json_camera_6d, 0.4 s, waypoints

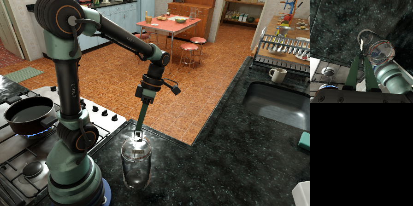R -53 76 643, -29 91 30, -2 31 -95, 14. Camera 627, 4 -82 -58
{"arm": {"position": [-0.053, 0.076, 0.643], "rotation": [0.957, 0.282, 0.072, -0.019, 0.308, -0.951], "gripper": 0.014}}

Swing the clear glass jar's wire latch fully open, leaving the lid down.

{"arm": {"position": [-0.054, 0.073, 0.668], "rotation": [0.987, 0.154, 0.051, -0.022, 0.440, -0.898], "gripper": 0.014}}
